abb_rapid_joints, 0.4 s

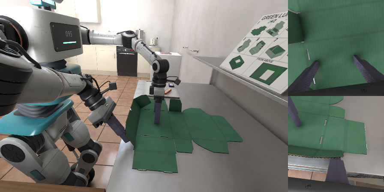R joints 84 46 -119 138 26 -80 107, 409 -175 31, 59 -2 -81, -2 -100 1, 0. L joints 91 7 -112 66 100 -70 56, 533 37 15, 1 0 -100, -1 -100 0, 105. Torso joints 329. Camera 479 -612 398, -2 92 -39, 100 5 5
T_ROB_R: MoveAbsJ [84.4,46.2,-118.7,137.8,25.7,-80.4,107.2], vmax, fine, tool0;
T_ROB_R: g_MoveTo 0.0;
T_ROB_L: MoveAbsJ [90.7,7.5,-112.1,65.9,99.8,-70.1,55.8], vmax, fine, tool0;
T_ROB_L: g_MoveTo 104.6;
Set_torso [329.5];

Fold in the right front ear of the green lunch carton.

T_ROB_R: MoveAbsJ [88.1,39.9,-113.8,128.9,35.4,-77.5,103.4], vmax, fine, tool0;
T_ROB_R: g_MoveTo 0.4;
T_ROB_L: MoveAbsJ [89.3,7.2,-112.7,65.1,99.6,-69.3,55.5], vmax, fine, tool0;
T_ROB_L: g_MoveTo 105.0;
